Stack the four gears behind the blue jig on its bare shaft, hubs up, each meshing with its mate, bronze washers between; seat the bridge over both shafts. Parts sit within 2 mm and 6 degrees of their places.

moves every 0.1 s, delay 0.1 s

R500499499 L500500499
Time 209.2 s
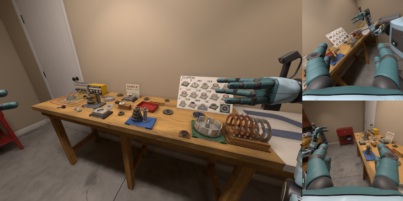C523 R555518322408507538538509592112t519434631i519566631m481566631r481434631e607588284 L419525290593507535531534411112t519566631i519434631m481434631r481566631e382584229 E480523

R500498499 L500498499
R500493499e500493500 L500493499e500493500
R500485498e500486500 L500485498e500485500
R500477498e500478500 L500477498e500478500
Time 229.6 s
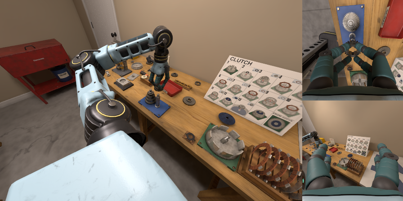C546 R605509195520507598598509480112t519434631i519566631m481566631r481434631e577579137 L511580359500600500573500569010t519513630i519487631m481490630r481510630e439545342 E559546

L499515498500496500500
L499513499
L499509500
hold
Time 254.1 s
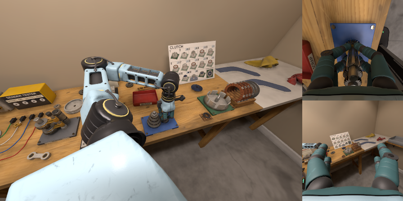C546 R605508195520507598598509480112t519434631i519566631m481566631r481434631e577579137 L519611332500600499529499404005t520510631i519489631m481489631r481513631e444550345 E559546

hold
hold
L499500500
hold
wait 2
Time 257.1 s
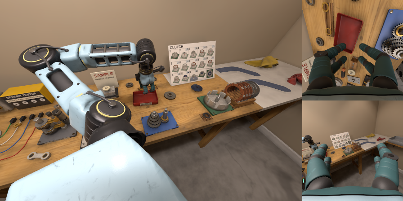C546 R605508195520507598598509480112t519434631i519566631m481566631r481434631e578579137 L491584361496595531541530414029t518522631i519477631m481477631r481523631e421534325 E559546

L453505547517494500500e482493465
L453507547517494500500e485496470
L454510546518494499500e488499474
L455513544518494499500e490500478
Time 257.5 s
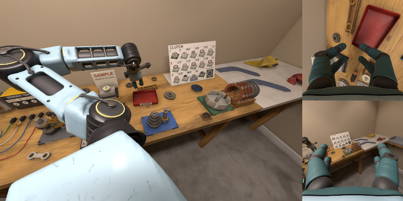C546 R605508195520507598598509480112t519434631i519566631m481566631r481434631e578579137 L475586378493587549547546425029t518522631i519477631m481477631r481523631e414531312 E559546

L458515541518494498500e494502484
L465517535516495498500e495504490
L473517527514496498500e496506494
L482517517511497499500
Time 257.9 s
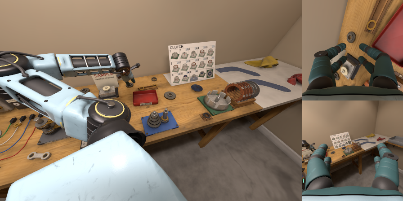C546 R605508195520507598598509480112t519434631i519566631m481566631r481434631e578579137 L463590390491577563553557437029t518522631i519477631m481477631r481523631e412531306 E559546

L490514510509498499500
L496510504
hold
hold
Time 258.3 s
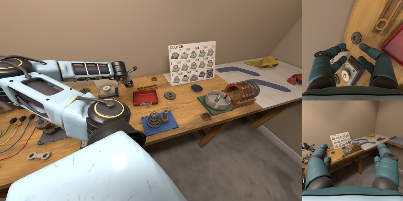C546 R605509195520507598598509480112t519434631i519566631m481566631r481434631e578579137 L458595395490570571555563446029t518522631i519477631m481477631r481523631e411534305 E559546

hold
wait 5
L499502507497500500500
L498505514494499499500
L497509522488499498500
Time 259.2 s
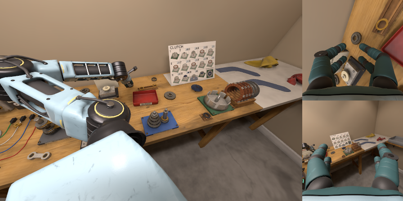C546 R605509195520507598598509480112t519434631i519566631m481566631r481434631e578579137 L458596396490571570555562445029t518522631i519477631m481477631r481523631e411534306 E559546

L497511527484499497500
L497512530480499496500
L497513530478499496500
L498513528477499496500e521517539
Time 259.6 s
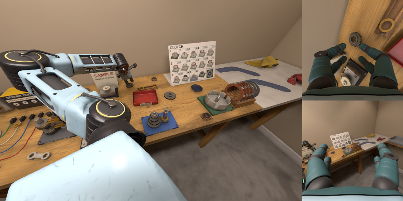C546 R605509195520507598598509480112t519434631i519566631m481566631r481434631e578579137 L457600405492583555558548435029t518522631i519477631m481477631r481523631e415534315 E559546

L498514526477499496500
L498515523477499496500
L498517521477499496500
L498519519477499497500
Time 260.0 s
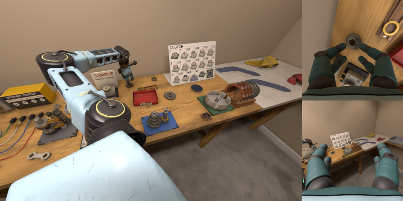C546 R605508195520507598598509480112t519434631i519566631m481566631r481434631e578579137 L456606414496596529561525425029t518522631i519477631m481477631r481523631e423540328 E559546

L498520516479498497500
L498522510483498498500
L498523506487499498500
L498522502
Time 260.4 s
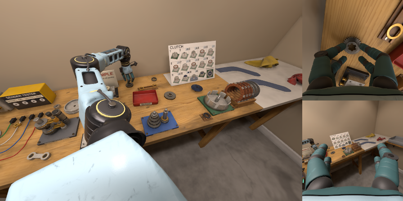C546 R605508195520507598598509480112t519434631i519566631m481566631r481434631e578579136 L456613418500600504562504422029t518522631i519477631m481477631r481523631e437548341 E559546

L498518500497500500500
L499511499
hold
hold
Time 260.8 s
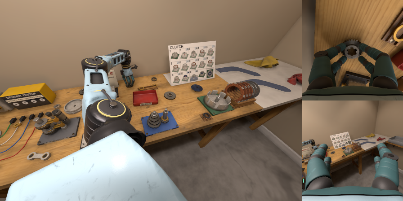C546 R605508195520507598598509480112t519434631i519566631m481566631r481434631e578579136 L456619419500600499562499422029t518522631i519477631m481477631r481523631e443551344 E559546

hold
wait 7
L499499499t500496500i500505500m500505500r500496500
hold
Lm500505500r500496500
